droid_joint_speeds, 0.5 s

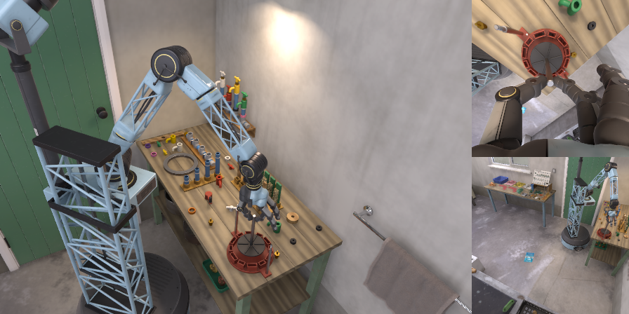R joints 59 28 -26 114 23 38 -17, 169 -597 242, 5 -7 -100, 11 -99 8, 6, tips 0 -17 175, 30 94 176, 0 13 178, -30 94 176. Torso joints 527. Base. Camera -801 -874 1291, 75 29 -59, 39 -92 5

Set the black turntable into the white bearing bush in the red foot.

[0.02, 0.04, 0.03, 0.02, 0.03, -0.05, -0.03, 1.00, 0.000, -0.005, 0.004, 0.000, 0.000, 0.000, 0.000, 0.009, 0.008, 0.000, 0.000, 0.000, 0.000, 0.000, 0.000, 0.000]
